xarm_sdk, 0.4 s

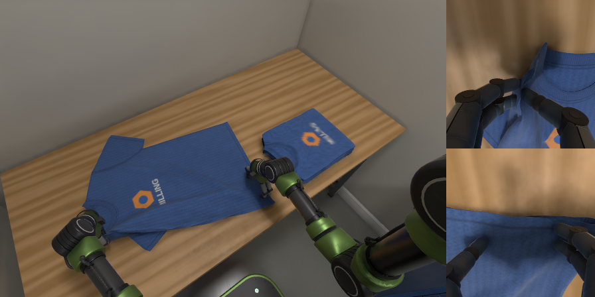R 452 -270 839, -1 0 -100, -100 -1 1, 85, tips 0 -51 146, 12 50 146, -12 50 146. L 578 302 882, 0 0 -100, 98 -21 0, 0, tips 0 7 142, 12 -9 145, -12 -8 144. Base. Camera 161 123 1769, 46 -34 -82, -57 -82 3
right.set_servo_cartesian([451.9, -270.1, 838.5, 179.5, -0.1, -89.6])
right.set_gripper_position(571)
right.move_thumb(0.0, -51.4, 145.8)
right.move_index(11.5, 50.4, 146.3)
right.move_middle(-11.5, 50.4, 146.3)
left.set_servo_cartesian([578.1, 302.0, 881.7, -179.9, 0.2, 77.6])
left.set_gripper_position(0)
left.move_thumb(0.0, 7.1, 141.7)
left.move_index(11.5, -9.3, 144.9)
left.move_middle(-11.5, -7.9, 143.9)
base.move(0.0, 0.0, 0.0)

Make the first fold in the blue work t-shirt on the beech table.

right.set_servo_cartesian([452.0, -269.9, 832.1, 179.5, -0.1, -89.6])
right.set_gripper_position(570)
right.move_thumb(0.0, -51.6, 145.8)
right.move_index(11.5, 50.7, 146.7)
right.move_middle(-11.5, 50.7, 146.7)
left.move_thumb(0.0, -14.8, 128.6)
left.move_index(11.5, 10.5, 135.6)
left.move_middle(-11.5, 8.0, 136.0)
base.move(-0.2, 0.0, 0.0)
